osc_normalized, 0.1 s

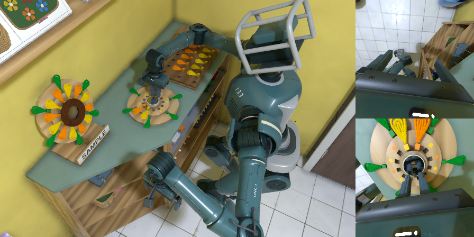R 478 -61 864, 1 1 -100, 96 -28 1, 20. L 309 445 935, 0 -1 -100, 91 -40 0, 110. Base. Camera 192 827 1840, 12 -61 -78, -97 -23 3

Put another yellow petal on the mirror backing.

[-0.104, -0.142, 0.002, -0.004, 0.003, 0.277, 0.64, 0.000, 0.000, 0.000, 0.000, 0.000, 0.000, -1.00, 0.000, 0.000, 0.000]
